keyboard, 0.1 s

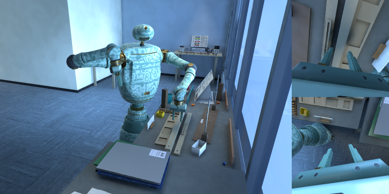R -158 364 1227, 19 98 1, 5 0 -100, 51. L 240 652 1297, 0 100 1, -95 0 32, 45. Base. Camera 744, 1 35 94, 100 -2 0

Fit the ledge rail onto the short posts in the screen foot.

L> f12
